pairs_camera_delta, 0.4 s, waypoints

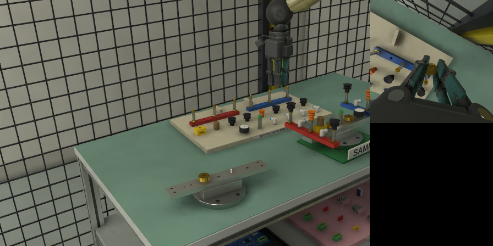R 320 -148 1489, 6 91 41, 79 -29 54, 20. Base. Camera 570, -7 -91 -41

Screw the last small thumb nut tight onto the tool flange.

position x=-33 y=-15 z=-83 rotation rx=-2.2 ry=-27.6 rz=-12.6 grip=-20 | base forward=+0 left=+0 turn_left=+0.0
